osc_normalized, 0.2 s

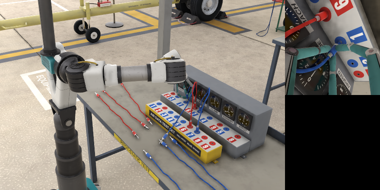R 707 -137 116, 43 0 -90, -44 87 -21, 13, tips 0 -11 199, 12 7 199, -11 7 199. Base. Camera -408 -1311 1020, 49 72 -49, 83 -56 1

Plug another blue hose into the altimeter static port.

[-0.015, 0.008, 0.002, 0.000, 0.000, 0.000, 1.00, 0.000, 0.000, 0.000, 0.000, 0.000, 0.000, 0.000, 0.000, 0.000, 0.000, 0.000, 0.000]
